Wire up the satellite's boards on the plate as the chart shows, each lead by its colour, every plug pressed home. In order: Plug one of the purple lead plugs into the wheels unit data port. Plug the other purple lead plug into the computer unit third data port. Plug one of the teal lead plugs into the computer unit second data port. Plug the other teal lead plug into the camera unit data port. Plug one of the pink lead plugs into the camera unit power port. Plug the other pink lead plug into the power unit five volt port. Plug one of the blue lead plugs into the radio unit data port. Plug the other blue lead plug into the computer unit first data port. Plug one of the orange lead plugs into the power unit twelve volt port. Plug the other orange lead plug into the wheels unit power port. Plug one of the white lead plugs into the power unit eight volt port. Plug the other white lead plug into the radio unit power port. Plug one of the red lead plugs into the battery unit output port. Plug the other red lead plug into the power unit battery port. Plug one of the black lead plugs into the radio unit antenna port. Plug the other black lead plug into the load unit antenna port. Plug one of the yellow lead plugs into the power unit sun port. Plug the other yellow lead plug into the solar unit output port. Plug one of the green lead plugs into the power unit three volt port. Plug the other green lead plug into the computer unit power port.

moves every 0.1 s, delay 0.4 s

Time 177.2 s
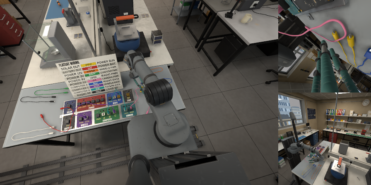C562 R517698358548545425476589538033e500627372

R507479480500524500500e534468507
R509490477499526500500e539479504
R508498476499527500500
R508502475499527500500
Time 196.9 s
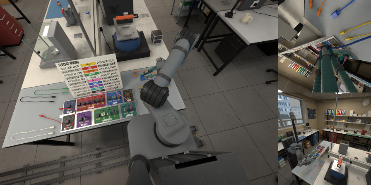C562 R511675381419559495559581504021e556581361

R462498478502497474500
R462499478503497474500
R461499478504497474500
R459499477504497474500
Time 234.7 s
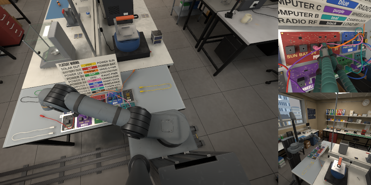C562 R409695333526588540547453574015e434593292

hold
R500507500498500501500
hold
hold
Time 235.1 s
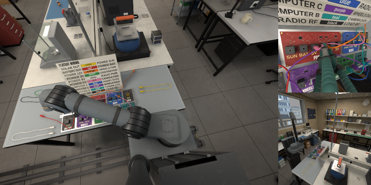C562 R409697332526588540547452574015e433595292

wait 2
R500503500
R500499500
hold
R500498500
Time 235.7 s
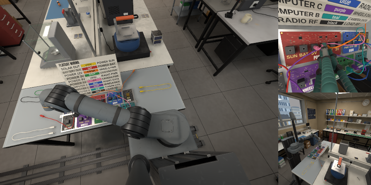C562 R408697333525588540548453574015e433595293

hold
hold
hold
hold
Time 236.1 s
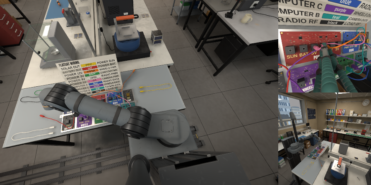C562 R409696332525589539548454575015e434593293

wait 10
R500500500500500500500
hold
hold
hold
hold
R500500500500500500518
hold
R500500500
R500500500
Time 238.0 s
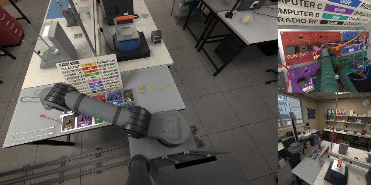C562 R409696333525589538548454575015e434593293

hold
hold
R500499500
R499495500
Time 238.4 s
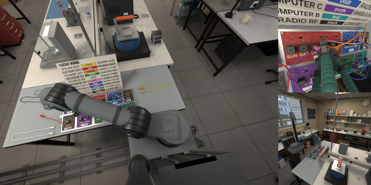C562 R409696333525589538548454575033e434593293

R499492499
R500491499
R498489497501500500500
R494485492
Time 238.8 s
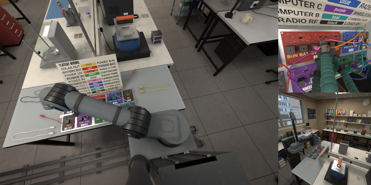C562 R409696332525589538548454575033e434593293

R491481487
R489477484
R491471486
R497463493
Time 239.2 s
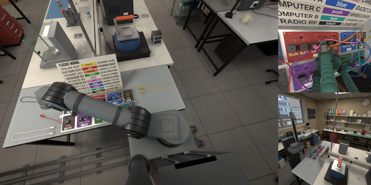C562 R408691331525589539548454575033e435590292

R505455500499504500500
R516450505499510500500
R530460511498517501500
R545480518497523502500
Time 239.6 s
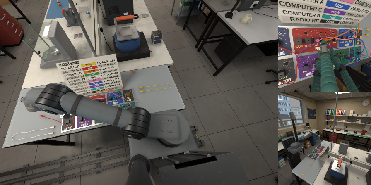C562 R405680325524589539548454575033e436585288

R555494524496527503500
R558498527495527504500
R558497527495526506500e535477529
R558497527496525506500
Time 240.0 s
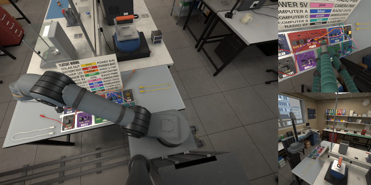C562 R413662328528590532561457566033e442572290

R557497526497524506500
R557498527498524507500
R557498528498524508500
R556498528499523508500
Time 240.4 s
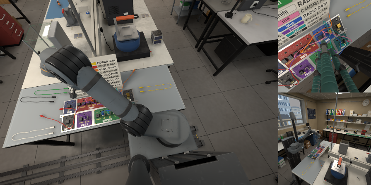C562 R438661340530594514586467540033e456561302

R556498528500522509500
R556499528501522510500
R556499529502522510500
R555499529502522510500
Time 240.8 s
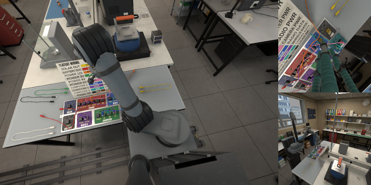C562 R462660352521598501597479507033e474553314

R555500530504522511500
R555500530505522511500
R556500530507522511500
R556501531508522511500e541503512
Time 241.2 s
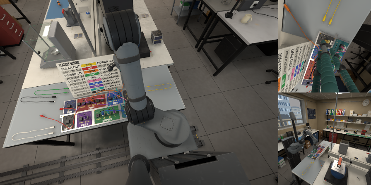C562 R487659365505600498596494474033e493548322

R552501529508521511500e538505510
R544501525508518509500
R535501520508514506500
R526501515506510504500
